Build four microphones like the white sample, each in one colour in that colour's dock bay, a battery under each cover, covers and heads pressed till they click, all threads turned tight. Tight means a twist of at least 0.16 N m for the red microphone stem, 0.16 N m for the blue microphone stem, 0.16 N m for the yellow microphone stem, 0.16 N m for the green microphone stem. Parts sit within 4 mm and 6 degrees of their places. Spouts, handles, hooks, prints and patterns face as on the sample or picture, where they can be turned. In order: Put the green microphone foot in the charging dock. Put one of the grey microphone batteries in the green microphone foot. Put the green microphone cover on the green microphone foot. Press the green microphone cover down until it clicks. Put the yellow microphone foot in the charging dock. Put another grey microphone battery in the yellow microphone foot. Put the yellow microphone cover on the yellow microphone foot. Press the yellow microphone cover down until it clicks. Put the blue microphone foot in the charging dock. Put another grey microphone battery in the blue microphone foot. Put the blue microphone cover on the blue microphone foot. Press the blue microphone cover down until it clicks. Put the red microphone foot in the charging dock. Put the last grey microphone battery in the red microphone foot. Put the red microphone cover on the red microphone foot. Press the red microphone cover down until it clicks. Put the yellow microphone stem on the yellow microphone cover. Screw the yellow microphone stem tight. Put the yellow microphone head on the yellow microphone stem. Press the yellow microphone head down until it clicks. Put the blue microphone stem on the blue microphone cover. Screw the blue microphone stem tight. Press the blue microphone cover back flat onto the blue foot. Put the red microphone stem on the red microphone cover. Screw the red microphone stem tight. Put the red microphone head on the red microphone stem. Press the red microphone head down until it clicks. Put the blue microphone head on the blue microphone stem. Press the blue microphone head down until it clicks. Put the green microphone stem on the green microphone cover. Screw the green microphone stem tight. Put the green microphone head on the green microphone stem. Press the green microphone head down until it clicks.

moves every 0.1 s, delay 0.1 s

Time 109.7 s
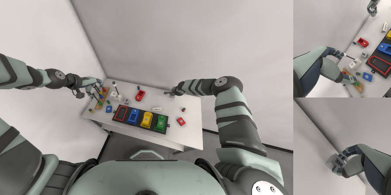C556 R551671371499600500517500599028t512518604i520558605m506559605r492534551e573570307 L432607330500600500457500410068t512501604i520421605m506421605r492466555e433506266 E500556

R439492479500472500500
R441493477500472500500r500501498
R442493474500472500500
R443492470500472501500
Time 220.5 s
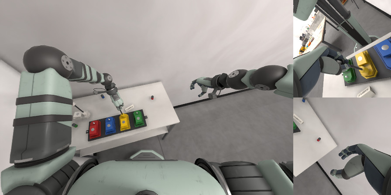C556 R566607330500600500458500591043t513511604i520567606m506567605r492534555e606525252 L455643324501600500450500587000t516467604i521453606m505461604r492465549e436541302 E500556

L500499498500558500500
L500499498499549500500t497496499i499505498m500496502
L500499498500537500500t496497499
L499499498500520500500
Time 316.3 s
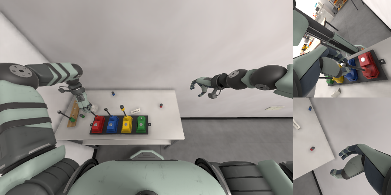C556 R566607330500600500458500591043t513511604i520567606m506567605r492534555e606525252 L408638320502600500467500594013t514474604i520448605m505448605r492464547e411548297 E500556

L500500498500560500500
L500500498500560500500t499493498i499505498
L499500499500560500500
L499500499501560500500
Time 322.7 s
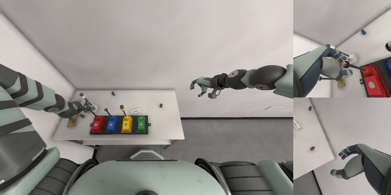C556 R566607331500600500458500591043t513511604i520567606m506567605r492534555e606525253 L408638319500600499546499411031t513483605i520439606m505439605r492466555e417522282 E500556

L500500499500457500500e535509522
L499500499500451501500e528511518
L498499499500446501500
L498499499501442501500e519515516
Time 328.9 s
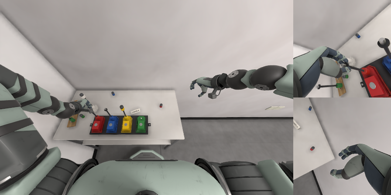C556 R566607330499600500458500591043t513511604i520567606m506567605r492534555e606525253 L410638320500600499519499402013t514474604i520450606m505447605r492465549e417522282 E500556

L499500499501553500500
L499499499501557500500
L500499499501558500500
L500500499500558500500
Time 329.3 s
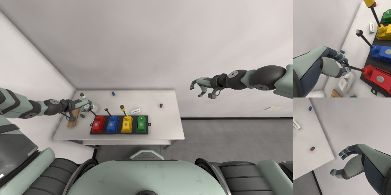C556 R566607331500600500458500591043t513511604i520567606m506567605r492534555e607525253 L410639320501600500447500415013t514474604i520450606m505447605r492465549e403527277 E500556

L500500499500558500500
L500500499500558500500
L500499499500558500500
L500500499499558500500
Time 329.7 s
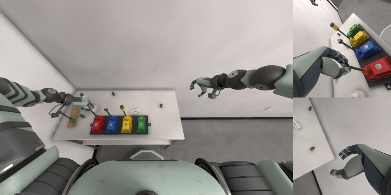C556 R566607331500600500458500591043t513511604i520567606m506567605r492534555e606525253 L409639320501600501402501482013t514474604i520450606m505447605r492465549e402536284 E500556

L500500499499558500500
L501500499500558500500
L501500499500558500500
L501500498500557501500t498493498m500503499r500499499
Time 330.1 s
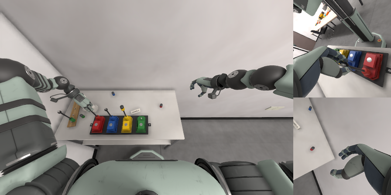C556 R566607330500600500458500591043t513511604i520567606m506567605r492534555e607525253 L409639320502600500420501561013t514474604i520450606m505447605r492465549e410545295 E500556

L501500498500557500500
L501500498500557500500
L501500498500555500500e581519517
L502499499500544500500
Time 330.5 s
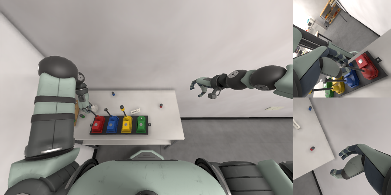C556 R566607330500600500458500591043t513511604i520567606m506567605r492534555e606525252 L408639320501600500489500599013t513474604i520451605m505448605r492464548e434551306 E500556

L500499498500532500500e554526503
L499500498500519500500e534526502
L499500498500509500500
L498500499
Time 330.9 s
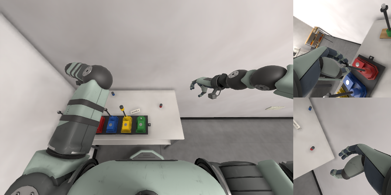C556 R566607330499600500458500591043t513511604i520567606m506567605r492534555e606525252 L408639320501600500530500596013t513474604i520451605m505448605r492464548e458560308 E500556

hold
hold
hold
hold
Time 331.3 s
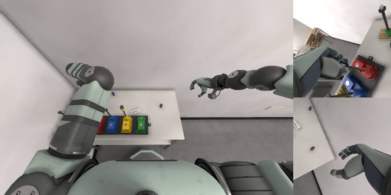C556 R566607330500600500458500591043t513511604i520567606m506567605r492534555e606525253 L408639320501600500530500595013t513474604i520451605m505447605r492464548e459561308 E500556

L499500499
hold
hold
L500500499500499500500i499503499
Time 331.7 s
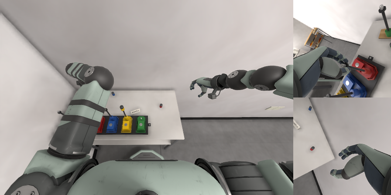C556 R566607330499600500458500591043t513511604i520567606m506567605r492534555e606525253 L408639320501600500530500595013t513474604i520451605m505447605r492464548e459561308 E500556

L500500499500495500500t500496499i499502499m500501499
L500500499500490500500t500501500i501500500m500499500e480487500
L499500499500481500500i500499500
L499501499500472500500t500501500e447478497
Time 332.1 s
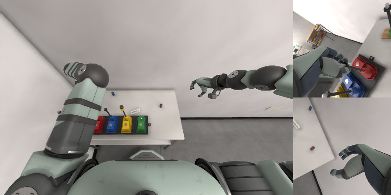C556 R566607330499600500458500591043t513511604i520567606m506567605r492534555e606525252 L408639320500600500520500598014t513475604i521450605m505446605r492464548e455558308 E500556

L498502499501459500500t500501500i499499500m500499500
L498501499501449500500t500502500i500498500m500499500
L498501498501444499500t500505500i500494500m500495500r500500501
L500501498500442499500t500506500i500489499m500493500r500501504
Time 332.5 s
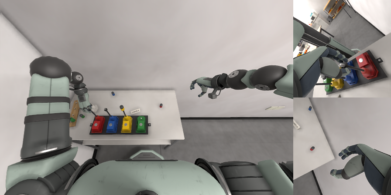C556 R566607330499600500458500591043t513511604i520567606m506567605r492534555e606525252 L408639320501600500460501592018t512476604i520448606m505444605r492464548e430550305 E500556

L501501498500442500500t500504500i499489499
L501500498500443500500i499495500m500498500r500501504
L501500498500443500500r500501504
L501500498500442500500i500502500
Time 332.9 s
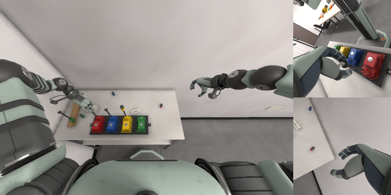C556 R566607330500600500458500591043t513511604i520567606m506567605r492534555e607525252 L409640321501600500406501533030t512481604i520438605m505439605r492465552e409545294 E500556

L500501498500443500500i500502500m500501500
L500501498500443500500
L500501499500443500500
L500500499500443501500
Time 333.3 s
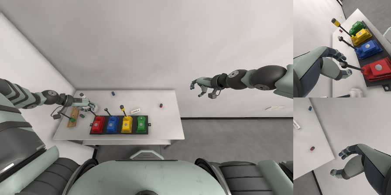C556 R566607330500600500458500591043t513511604i520567606m506567605r492534555e607525253 L409640320501600500412501453029t512481604i520440605m505440605r492466555e402536284 E500556

L500500499500443501500
L500500499500443501500
L500501500501444501500
L500501500500445501500e524489510
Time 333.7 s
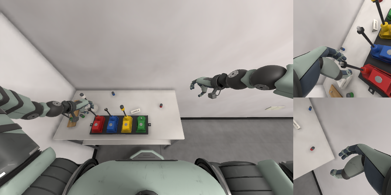C556 R566607331500600500458500591043t513511604i520567606m506567605r492534555e606525253 L409641320501600499473499404029t512481604i520440605m505440605r492466555e403528278 E500556

L500501499500451500500e523492511
L500500499501457500500e521495512
L499500499500460501500e525500518
L499499499500461501500
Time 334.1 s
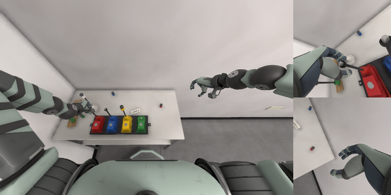C556 R566607331500600500458500591043t513511604i520567606m506567605r492534555e606525253 L409642319501600499539499408029t512481604i520440605m505440605r492466555e411525282 E500556

L499499500501461501500e549505529
L499500500501460501500e543508525
L499500500500454500500
L499500499500447500500
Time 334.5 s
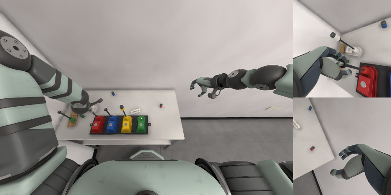C556 R566607330500600500458500591043t513511604i520567606m506567605r492534555e606525253 L408641319500600499581499442029t512481604i520440605m505440605r492466555e427526291 E500556

L499501499500442501500
L499501499500441501500
L499501499500442500500
L499502498500442500500
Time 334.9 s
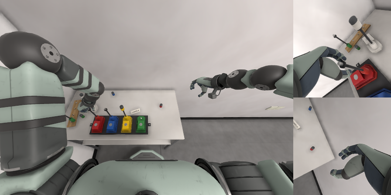C556 R566607330499600500458500591043t513511604i520567606m506567605r492534555e606525253 L408642320500600499598501519029t512481604i520440605m505440605r492466555e437532298 E500556

L499502498500443500500
L499502498500443499500
L499501498500443499500
L499501498500442500500
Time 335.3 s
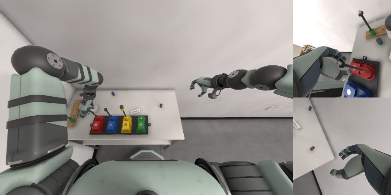C556 R566607330499600500458500591043t513511604i520567606m506567605r492534555e606525252 L408643320500600499552501585029t512481604i520440605m505440605r492466555e431541301 E500556

L500501498500443500500
L500501498500444500500
L499500498500452500500
L499500498500463500500
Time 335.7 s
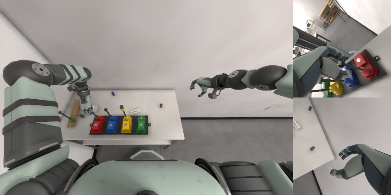C556 R566607330499600500458500591043t513511604i520567606m506567605r492534555e606525252 L408643320500600499475501597029t512481604i520440605m505440605r492466555e416550300 E500556

L500500498500479500500
hold
L502499499500499500500
hold
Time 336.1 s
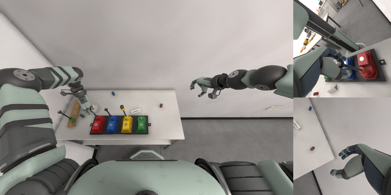C556 R566607330500600500458500591043t513511604i520567606m506567605r492534555e607525253 L409643320500600499451501587029t512481604i520440605m505440605r492466555e407553296 E500556

Lt500499500i500501500m500501500
Lt500496500i500504500m500505500
L499500498
Lt500496500i500504500m500505500
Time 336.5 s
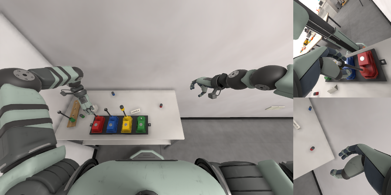C556 R566607330500600500458500591043t513511604i520567606m506567605r492534555e606525252 L409643320500600499450501587025t512479604i520442605m505442605r492466555e407553296 E500556

Lt500496500i500505500m500505500
Lt500496500m500505500
Lt500496500i500505500m500505500
Lt500496500i500505500m500505500
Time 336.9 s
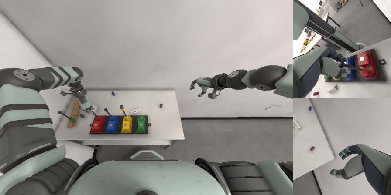C556 R566607330500600500458500591043t513511604i520567606m506567605r492534555e606525252 L409643320500600499451501587015t513475604i520447605m505448605r492466555e407553296 E500556

Lt500496500i500505500m500505500
Lt500496500i500505500m500505500
Lt500496500i500505500m500505500
Lt500496500i500505500m500505500
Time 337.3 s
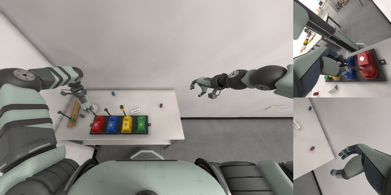C556 R566607330500600500458500591043t513511604i520567606m506567605r492534555e606525252 L409643320500600499451501587005t513471604i520453605m505454606r492466555e407553296 E500556

Lt500499500m500501500
Lt500495498i500502499m500502498
L500500499500501500500r500500498
L500500499500512500500t501493498i499503498m500504498
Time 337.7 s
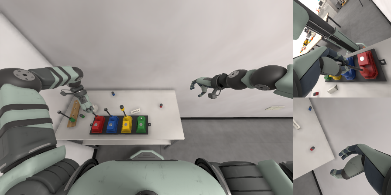C556 R566607330500600500458500591043t513511604i520567606m506567605r492534555e606525252 L409643320500600499451501587002t513470604i520455606m505456605r492466555e407553296 E500556

L500499499501525500500i499503499r500500498
L501499499501540500500r500500498
L501499499500551500500
L501499499500557500500
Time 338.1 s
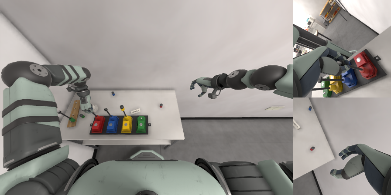C556 R566607330500600500458500591043t513511604i520567606m506567605r492534555e606525252 L409643320501600500490500600000t514469604i520455606m505457605r492466552e415551300 E500556

L501499499500558500500t498495499r500499498
L500499499500558500500
L500499499500558500500
L500499499500558500500
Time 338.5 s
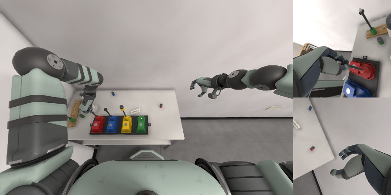C556 R566607330500600500458500591043t513511604i520567606m506567605r492534555e606525252 L408643320501600499567501574000t515468604i520454606m505459604r492465550e430542302 E500556

L500499499500558500500t497496498i499505498m500500501
L500499499501558500500
L500499499501557500500
L500499499500558500500
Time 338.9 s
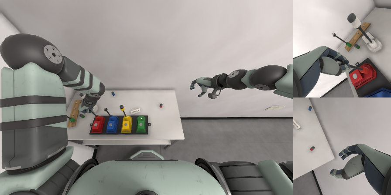C556 R566607330499600500458500591043t513511604i520567606m506567605r492534555e606525252 L409643320500600498600500500000t515468604i520455605m505459605r492465550e437533298 E500556

L500499499500557500500
L500499499501551499500e470488485
L499500499501544499500t496495499m500500499e473491486
L499500500500541500500t497494498e476493487
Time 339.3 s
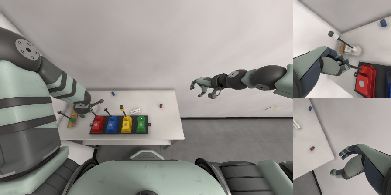C556 R566607330499600500458500591043t513511604i520567606m506567605r492534555e606525253 L409644319500600498573499431000t515468604i520455605m505459605r492465550e430528293 E500556

L500499500500539500500t497495499r500500499e473497486
L501499500500539500500t497496499
L501499500501539500500
L500499499501542499500t497495498
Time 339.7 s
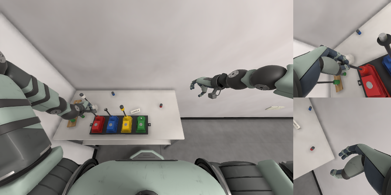C556 R566607330499600500458500591043t513511604i520567606m506567605r492534555e606525253 L409643320499600498527498404000t514468604i520455605m505459604r492465549e418526287 E500556

L500499499501546499500
L500499500500551500500m500499501
L501498500500555500500
L502498500500558500500t498496499m500498502
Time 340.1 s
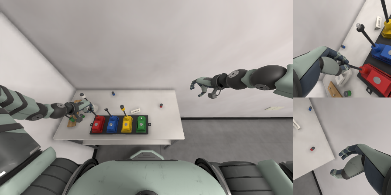C556 R566606331500600500458500591043t513511604i520567606m506567605r492534555e607525253 L410644320500600499461499408000t513467604i520454606m505460604r492465549e403530279 E500556

L501499499501559500500
L501499499501559500500i498506498r500500501
L501499498500558500500t499495498m501498500e511524528
L501499498499558500500
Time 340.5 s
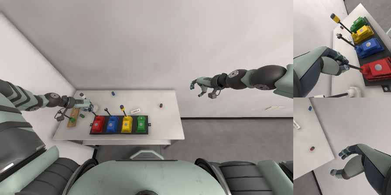C556 R566607331500600500458500591043t513511604i520567606m506567605r492534555e606525253 L410643321500600501406500467000t513468604i520454606m505460605r492465550e401537284 E500556

L501500498499558500500t499496499m501497501
L501500498499558500500i499505498
L501499497500558500500i499506498m500496502
L501499498500558500500
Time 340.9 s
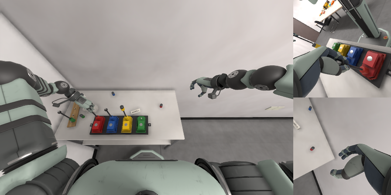C556 R566607330500600500458500591043t513511604i520567606m506567605r492534555e607525252 L409644320501600501412501547000t514468604i520454606m505461604r492465550e409547295 E500556

L501499498500558500500
L501500498500558500500
L501500498500558500500
L501499498500552500500
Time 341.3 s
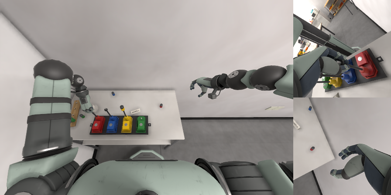C556 R566607330500600500458500591043t513511604i520567606m506567605r492534555e607525252 L409644320502600501475500597000t514468605i520454606m505460604r492465550e429553305 E500556

L501498498500541500500t499494498i498506498
L500499498500529500500t499493498i498507498m501497502r500500499e547521500
L499499498500516500500
Lt498495498i499507498
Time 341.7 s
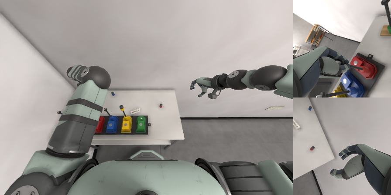C556 R566607330499600500458500591043t513511604i520567606m506567605r492534555e606525252 L408643320501600500528499596000t514467605i520454606m505460604r492465550e456561308 E500556

Li499506498
Lt498494498
Lt498493498i498508497
Li498507497m500498501
